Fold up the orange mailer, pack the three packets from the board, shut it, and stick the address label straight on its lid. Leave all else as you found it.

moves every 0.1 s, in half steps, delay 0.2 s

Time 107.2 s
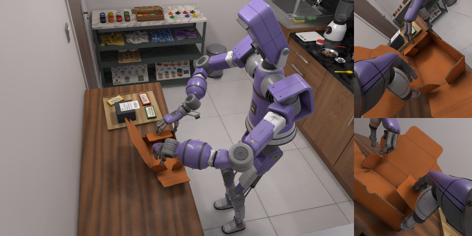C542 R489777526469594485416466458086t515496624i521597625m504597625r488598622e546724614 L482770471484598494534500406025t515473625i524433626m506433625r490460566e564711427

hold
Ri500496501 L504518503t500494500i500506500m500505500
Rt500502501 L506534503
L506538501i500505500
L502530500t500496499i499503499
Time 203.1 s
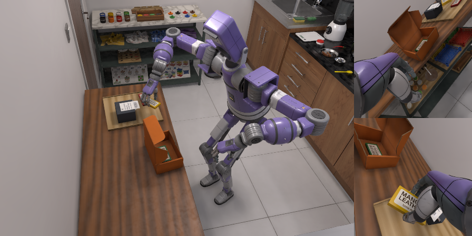C542 R465766579500600500442500418051t515512625i521578626m504578625r487577621e497707672 L558759467500600500599500486040t515481624i521426626m504425626r487425622e654707476

R527498462500510500500
R554498427500518500500
R571496403500522500500
R571496403500524500500e431478386
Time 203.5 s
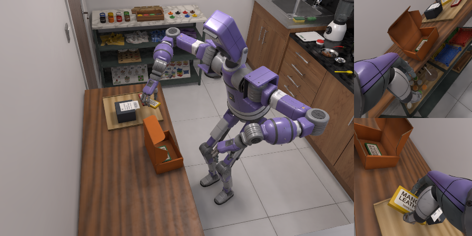C542 R467766577500600500440500420051t515512624i522578626m504578626r487578622e495707670 L558759468500600500599500486040t515481624i521426626m504425626r487425622e654707476

R567498402500524500500e435476366
R560498403500524500500 Le500498500
R551500398498524500500
R544506394500524500500
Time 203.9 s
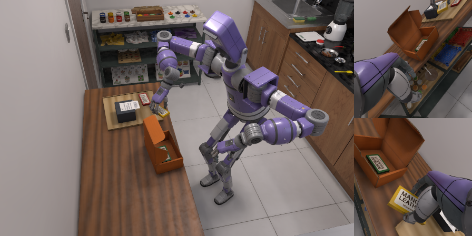C542 R481766557500600500428500431051t515512624i522578626m504578626r487578622e481703647 L558759467500600500599500486040t515481624i521426626m504425626r487425622e654708476

R538510393500524498500
R534506390500522500500
R524510391500522500500e521510362
R512514390500522500500e529512377
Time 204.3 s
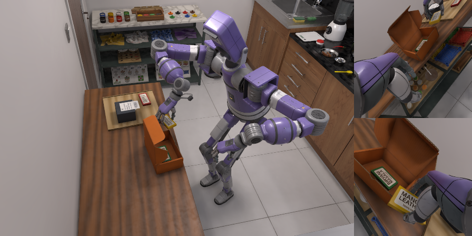C542 R491767535500600500417500445051t515512624i522578626m504578626r487578622e476702615 L558759467500600500599500486040t515481624i521426626m504425626r487425622e654707476

R494516387498524500500t501514498e537518385
R485518396498522500500
R486510434498514502500
hold
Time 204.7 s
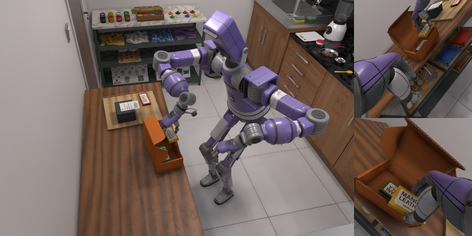C542 R494770512501600501409501459051t515512624i522578626m504578626r487578622e482705588 L558759467500600500599500486040t515481624i521426626m504425626r487425622e654707476

hold
hold
R498500500
hold
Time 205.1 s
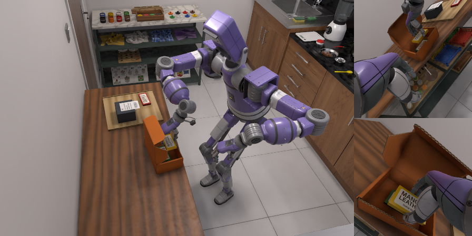C542 R492771504500600500406500465051t515512624i522578626m504578626r487578622e485707581 L558759467500600500599500486040t515481624i521426626m504425626r487425622e654707476

R487510494
R465530481
R459554478
R474570485t501514499i499492499r501498500e506538489
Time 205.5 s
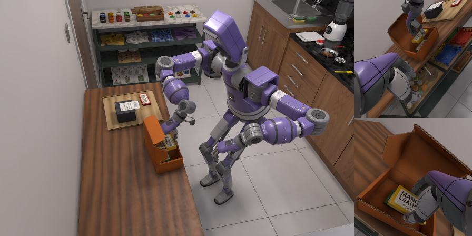C542 R491771503500600500406500465051t515512624i522578626m504578626r487578622e485707581 L558759467500600500599500486040t515481624i521426626m504425626r487425622e654707476

R491570494e505534493
R498552500
R500532500
R500512500
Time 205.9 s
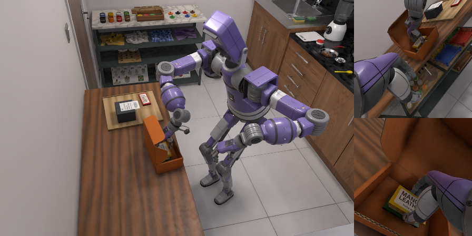C542 R485784500500600500406500465051t516512624i521578626m504578626r488578622e486715579 L558759467500600500599500486040t515481624i521426626m504425626r487425622e654707476

hold
hold
R500500500
Rt500507500i500496500m500498500r500499500
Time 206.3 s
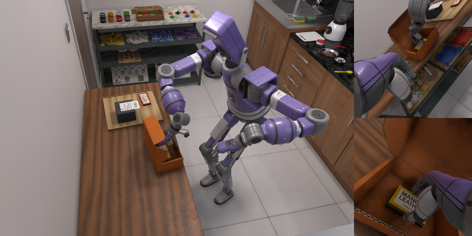C542 R485789500500600500406500465051t516512624i521578626m504578626r488578622e487717578 L558759467500600500599500486040t515481624i521426626m504425626r487425622e654707476

Rt500501500i500499500m500499500r500499500
Rt500499500i500501500m500501500r500501500
Rt500499500i500502500m500502500r500502500
Rt500499500i500502500m500503500r500503500
Rt500498500i500503500m500503500r500504500
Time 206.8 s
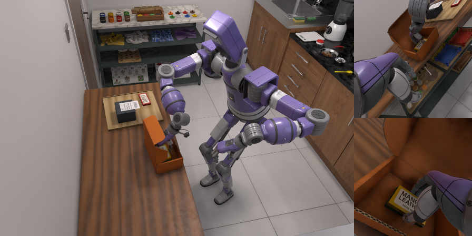C542 R485789500500600500406500465055t516510624i521580626m504579626r488579622e487717578 L558759467500600500599500486040t515481624i521426626m504425626r487425622e654707476

Rt500493500i500509500m500509500r500510500
Rt499491500i500511500m500511500r500511500
Rt499494500
hold
hold
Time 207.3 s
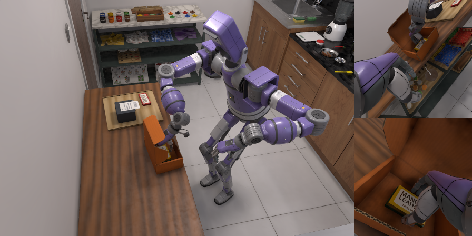C542 R485789500500600500406500465069t516504625i521588626m504588626r488588622e487717578 L558759467500600500599500486040t515481624i521426626m504425626r487425622e654707476

hold
Rt500501500
hold
R506476503
R515436509
R526412523e489444518
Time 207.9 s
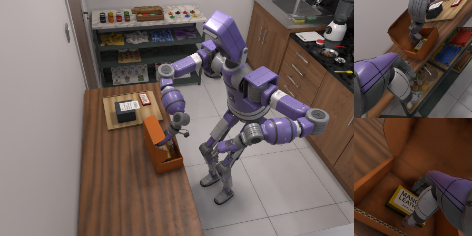C542 R485788500500600500406500465075t515502625i521592626m504592626r488592622e487717578 L558759467500600500599500486040t515481624i521426626m504425626r487425622e654707476

R540416548
R540438572
R530464593
R511478606e471478580
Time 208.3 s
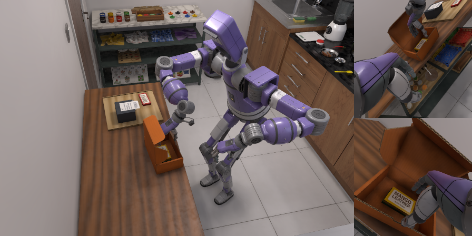C542 R491772507500600499406499465075t515502625i521592626m504592626r488592622e484708582 L558759467500600500599500486040t515481624i521426626m504425626r487425622e654707476

R494486613e473482595
R479490614e476484609
R472492611e485490613
R466494610e491492624
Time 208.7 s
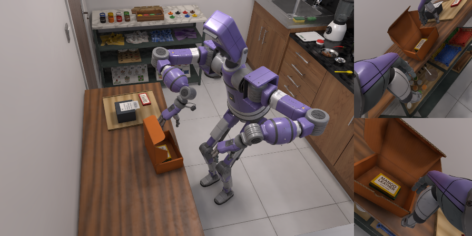C542 R493767529500600499406499465075t515502625i521592626m504592626r488592622e478703599 L558759467500600500599500486040t515481624i521426626m504425626r487425622e654707476

R462496605e501498628
R457498604e512504632
R453500603e526506633
R451504601e539512633
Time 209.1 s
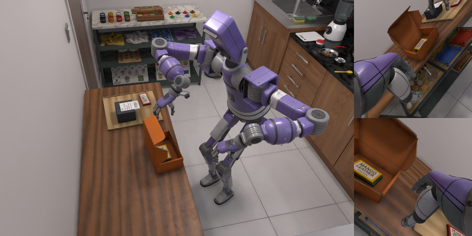C542 R486766549500600499406500465075t515502625i521592626m504592626r488592622e476702624 L558759467500600500599500486040t515481624i521426626m504425626r487425622e654707476

R447502600e552514629
R447508602e562520625
R447502600
R447502600
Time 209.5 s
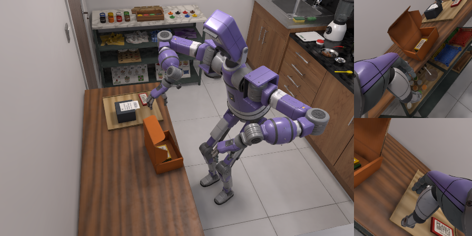C542 R474766573500600500406500465075t515502625i521592626m504592626r488592622e484704653 L558760467500600500599500486040t515481624i521426626m504425626r487425622e654707476

R447504598
R447504600
R449504600
R447504602e572522550
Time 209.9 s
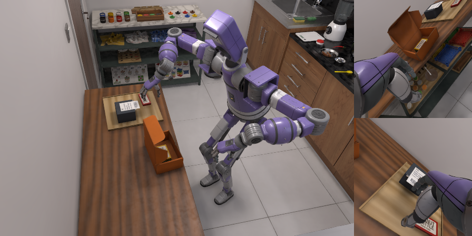C542 R463767593500600500406500465075t515502625i521592626m504592626r488592622e500709675 L558759467500600500599500486040t515481624i521426626m504425626r487425622e654707476

R447502600e563522536
R459502578e544518524
R479500537
R495502507
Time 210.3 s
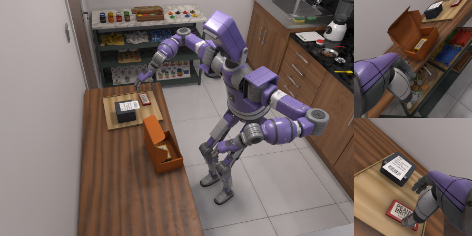C542 R452767615500600500406500465075t515502625i521592626m504592626r488592622e515713686 L558759467500600500599500486040t515481624i521426626m504425626r487425622e654707476

hold
hold
hold
R500532500
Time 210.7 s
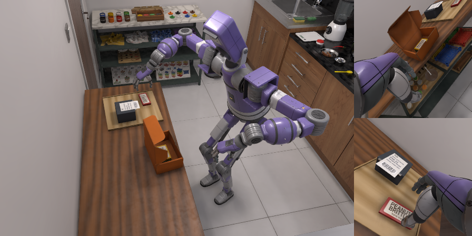C542 R451768617500600500406500465075t515502625i521592626m504592626r488592622e517714687 L558759467500600500599500486040t515481624i521426626m504425626r487425622e654707476

R500564500
R500578500
R500574500
R502556500
